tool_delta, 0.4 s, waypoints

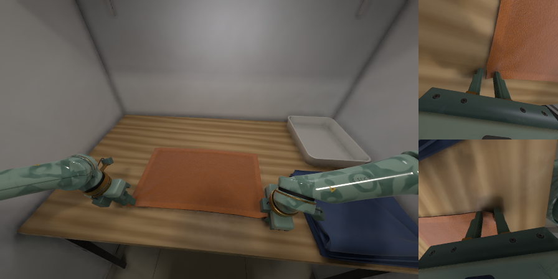R 191 511 211, 1 98 19, -9 19 -98, 27. L -284 511 254, 25 96 10, 97 -24 -9, 25. Base. Head 5 41. Camera 1310, 0 66 75, 100 0 0

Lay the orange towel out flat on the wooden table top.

R499525495489500500505 L501479496515501502505 B500500500
